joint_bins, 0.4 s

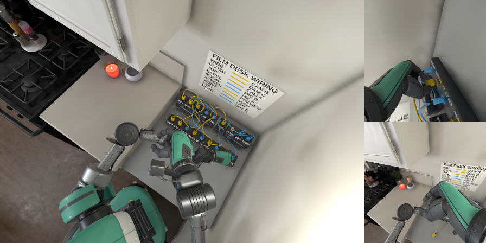R joints 139 -7 -48 47 102 -86 53, 401 203 506, -38 55 -74, 82 57 0, 10, tips 15 29 124, 15 65 126, 6 43 74, -10 40 66, -22 39 59. L joints 124 31 -119 88 51 -27 9, 725 74 64, 71 25 -66, -39 92 -7, 6, tips 16 -32 124, 15 -62 126, 6 -45 62, -10 -43 55, -22 -42 50. Torso joints 159. Base. Camera 353 72 1028, 25 26 -93, 85 -52 8

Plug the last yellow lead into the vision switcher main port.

128 128 128 128 128 128 128 26 128 128 128 128 128 128 128 128 128 128 128 128 128 128 128 131 124 124 126 137 126 120 0 128 128 128 128 128 128 128 128 128 128 128 128 128 128 128 128 128 128 128
